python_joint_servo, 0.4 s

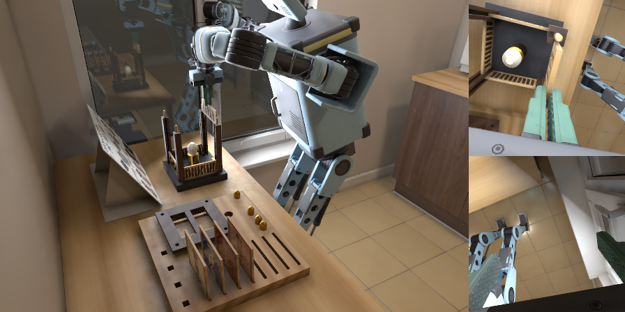R joints 107 93 -59 135 -67 111 -133, 259 -399 346, 0 0 -100, 0 -100 0, 110. L joints 129 8 -101 99 110 -80 4, 391 -33 284, 0 0 -100, -99 -12 0, 5. Torso joints 475. Base. Camera 673 1187 757, -26 -83 -49, -95 31 -1
right.servo_j([1.872, 1.621, -1.030, 2.359, -1.165, 1.944, -2.325])
right.gripper.move(0.110)
left.servo_j([2.254, 0.141, -1.754, 1.732, 1.928, -1.394, 0.078])
left.gripper.move(0.005)
torso.move(0.475)
base.move(0.000, 0.000, 0.000)

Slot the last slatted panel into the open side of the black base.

right.servo_j([1.873, 1.621, -1.029, 2.359, -1.163, 1.945, -2.325])
left.servo_j([2.177, 0.121, -1.840, 1.755, 1.835, -1.297, 0.111])
left.gripper.move(0.000)
